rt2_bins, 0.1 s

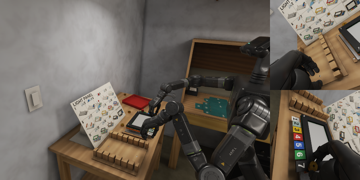R 525 -10 57, 0 0 -100, 47 88 0, 17, tips 13 31 124, 24 63 125, 6 63 125, -10 40 59, -21 40 53. L 433 322 124, 0 0 -100, -97 -24 0, 18, tips 15 -30 125, 21 -63 125, 4 -64 126, -13 -64 121, -27 -65 109. Base. Camera 217 967 656, 41 -83 -37, -88 -47 6

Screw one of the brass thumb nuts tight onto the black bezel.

0 128 128 128 128 128 114 251 128 128 128 128 128 128 128 128 128 128 128 128 128 128 128 128 128 128 128 128 128 207 128 128 128 128 128 128 128 128 128 128 128 128 128 128 128 128 128 128
